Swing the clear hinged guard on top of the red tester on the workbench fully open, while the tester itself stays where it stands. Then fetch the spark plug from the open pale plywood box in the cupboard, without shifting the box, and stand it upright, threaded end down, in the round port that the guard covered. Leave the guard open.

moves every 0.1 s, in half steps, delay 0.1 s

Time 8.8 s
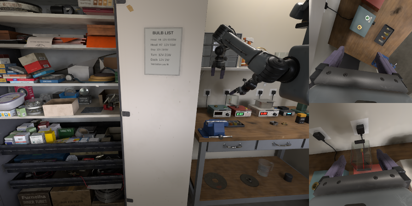C518 R705594617486556582599500516093e772514536 L636549578506599514540511409094e603474500

R519468423500464500500e609468475 L551560497526448483500
R521468424500462500500e614490470 L561570496531442477500
R519464425500462500500e608492463 L565574497532438471500
R517464425501462502500e606500455 L565574497532440465500
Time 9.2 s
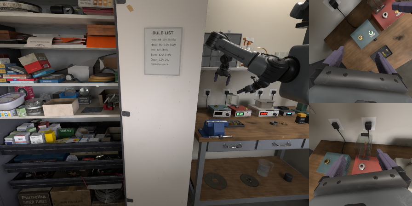C518 R709586600465556575591500542093e794506531 L648563578510592538574518435094e593484498

R519466425501460502500e597500452 L563570496530444463500
R521468422500460500500e589498447 L557562495526450464500
R517468431502466501500e574508451 L543548497521462472500
R511478449501476502500e558514460 L527534499516476481500
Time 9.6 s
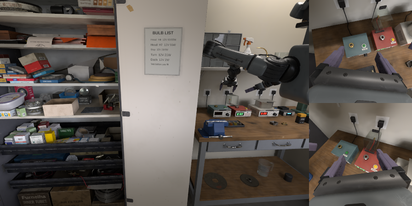C518 R713578584446555563576500565093e815505521 L661578577513579560596505473094e590496502

R506488469500484500500 L512518499508486490500
R503494489 L504506501
L501500502
hold
